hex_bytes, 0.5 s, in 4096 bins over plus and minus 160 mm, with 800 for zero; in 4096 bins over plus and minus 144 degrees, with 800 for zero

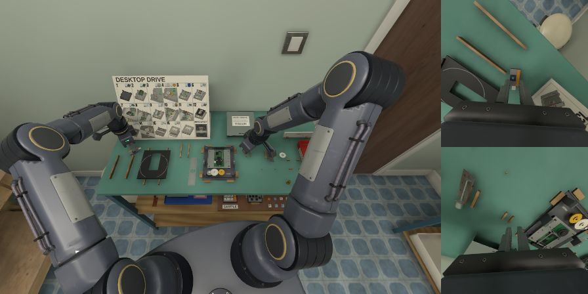R 117 671 462, -19 96 21, -75 0 -66, 12. L -411 685 488, -1 100 0, -57 0 82, 19. Base. Head -15 54. Camera 725, 0 82 58, 100 0 0

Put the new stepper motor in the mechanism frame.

ABE4C16EC75C7A663DE4E7FC7FD7FE800800800D31800800800800800
